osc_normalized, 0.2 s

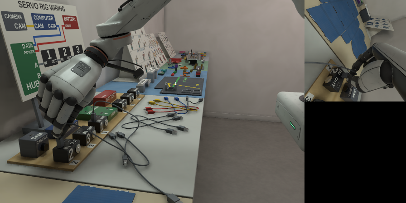R 763 240 89, 49 4 -87, -1 100 4, 0, tips 31 59 175, 31 79 174, 8 53 98, -14 52 85, -30 52 80. Base. Camera 396 795 344, 21 -94 -28, -98 -22 1

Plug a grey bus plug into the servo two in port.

[0.002, -0.004, 0.005, 0.000, 0.000, 0.000, 1.00, -0.012, -0.081, 0.025, 0.004, 0.054, 0.014, 0.000, 0.000, 0.000, 0.000, 0.000, 0.000, 0.000, 0.000, 0.000, 0.000, 0.000, 0.000]
